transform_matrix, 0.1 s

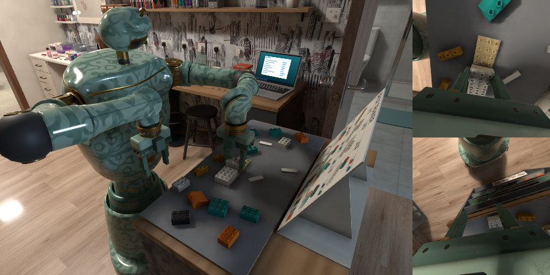R 347 -121 76, -1 0 -100, 11 99 0, 66. L 522 62 47, -1 0 -100, 100 1 -1, 47. Base. Camera 856 -522 544, -52 68 -51, 81 59 -5
right matrix: -0.994 0.109 -0.009 0.347 0.110 0.994 -0.002 -0.121 0.009 -0.003 -1.000 0.076; gripper: 0.066
left matrix: -0.008 1.000 -0.006 0.522 1.000 0.008 0.005 0.062 0.005 -0.006 -1.000 0.047; gripper: 0.047
base: 0.000 0.000 0.000

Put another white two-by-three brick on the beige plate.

right matrix: -0.994 0.109 -0.008 0.347 0.109 0.994 -0.002 -0.121 0.008 -0.003 -1.000 0.076
left matrix: -0.012 1.000 -0.007 0.522 1.000 0.012 0.003 0.063 0.003 -0.007 -1.000 0.046; gripper: 0.037
